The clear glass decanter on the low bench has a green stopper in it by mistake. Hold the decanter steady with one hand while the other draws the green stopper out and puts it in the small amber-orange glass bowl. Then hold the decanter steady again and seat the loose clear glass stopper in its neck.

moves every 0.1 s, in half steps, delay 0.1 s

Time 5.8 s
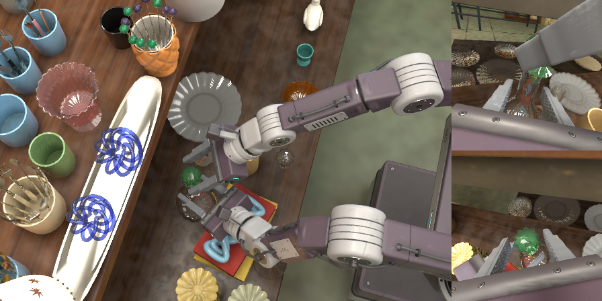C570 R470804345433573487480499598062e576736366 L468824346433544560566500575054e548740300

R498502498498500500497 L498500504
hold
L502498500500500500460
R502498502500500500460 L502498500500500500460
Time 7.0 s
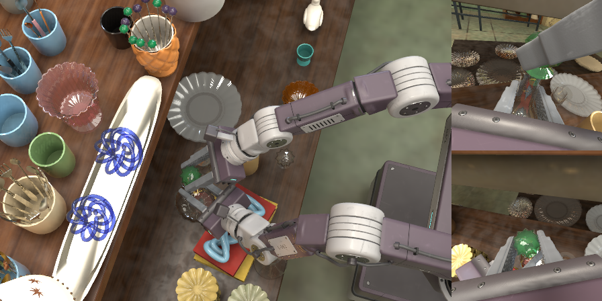C570 R469805345433573486480500598041e575737366 L468824347432544559566500575034e548740301

hold
R502484500 L500498500
R502468500
R502456502
R504452504
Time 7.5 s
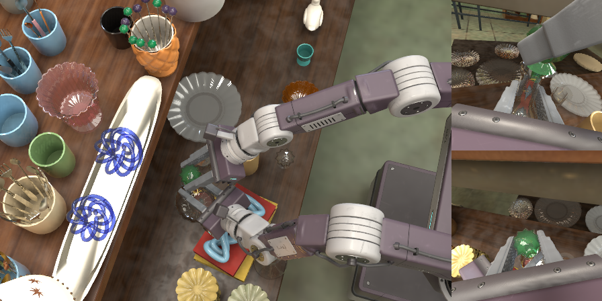C570 R469801345433573486480500598041e576735367 L468824347433544559566500575034e548741301

R512454514500502500500
R525462527500504500500
R545486547500506500500
R560508562500510498500
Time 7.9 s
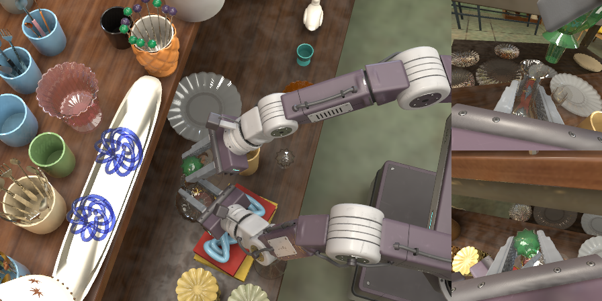C570 R473792349432573487482500598041e581726369 L468824347433544559566500575034e548741301

R570520574500512498500
R572522578500512498500
R574524580500514500500
R572524580502514500500
